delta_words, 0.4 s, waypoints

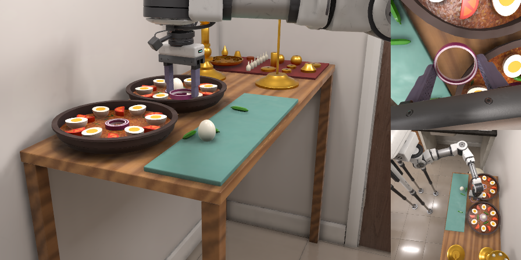R -39 321 1170, 0 100 0, -84 0 54, 67. Base. Camera 411, -1 35 94, 100 2 0

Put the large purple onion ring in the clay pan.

R left 120 down 2 near 75 tipaway 0 close 1
